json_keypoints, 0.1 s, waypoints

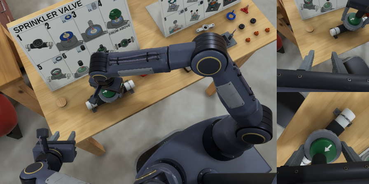R 454 144 61, -1 0 -100, 74 67 0, 85. L 367 353 151, 52 -32 -79, -53 -85 0, 42. Base. Camera 135 213 936, 28 -18 -94, -54 -84 0
{"right": {"points": [454.8, 143.6, 181.5, 414.8, 108.8, 61.7, 493.2, 179.0, 61.3]}, "left": {"points": [304.5, 391.6, 246.1, 350.1, 326.4, 151.1, 383.0, 379.1, 151.0]}, "base": [0.0, 0.0, 0.000]}

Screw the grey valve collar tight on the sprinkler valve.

{"right": {"points": [454.4, 144.4, 181.0, 415.1, 116.3, 61.2, 492.1, 173.0, 60.8]}, "left": {"points": [304.5, 392.8, 246.1, 349.5, 327.2, 151.1, 382.7, 379.7, 150.9]}, "base": [0.1, 0.3, 0.000]}
